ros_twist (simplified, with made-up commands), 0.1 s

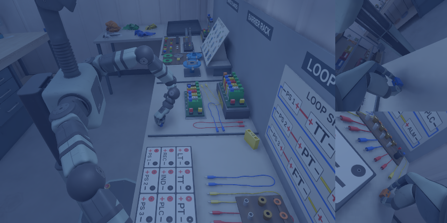R 449 -674 27, 0 -1 -100, 99 -13 0, 9, tips 13 22 105, 13 52 106, 5 36 63, -8 34 55. L 395 116 26, -1 0 -100, 89 47 0, 10, tips 13 -22 105, 13 -51 106, 5 -37 62, -8 -34 55. Base. Camera 384 -820 796, 5 80 -59, 99 -11 -7

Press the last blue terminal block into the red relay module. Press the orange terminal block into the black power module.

right_twist: {linear: {x: 0.000, y: 0.000, z: 0.000}, angular: {x: 0.00, y: 0.00, z: 0.00}}
right_gripper: {position: 0.000}
right_thumb: {thumb_x: 0.000, thumb_y: 0.047, thumb_z: -0.017}
right_index: {index_x: 0.008, index_y: -0.057, index_z: -0.017}
right_middle: {middle_x: 0.000, middle_y: 0.000, middle_z: -0.021}
right_ring: {ring_x: 0.000, ring_y: 0.000, ring_z: -0.011}
left_twist: {linear: {x: 0.000, y: 0.000, z: 0.000}, angular: {x: 0.00, y: 0.00, z: 0.00}}
left_gripper: {position: 0.000}
left_thumb: {thumb_x: 0.000, thumb_y: -0.058, thumb_z: -0.020}
left_index: {index_x: 0.010, index_y: 0.054, index_z: -0.020}
left_middle: {middle_x: 0.003, middle_y: 0.003, middle_z: -0.024}
left_ring: {ring_x: 0.000, ring_y: 0.000, ring_z: -0.020}
cmd_vel: {linear: {x: 0.000, y: 0.000}, angular: {z: 0.00}}
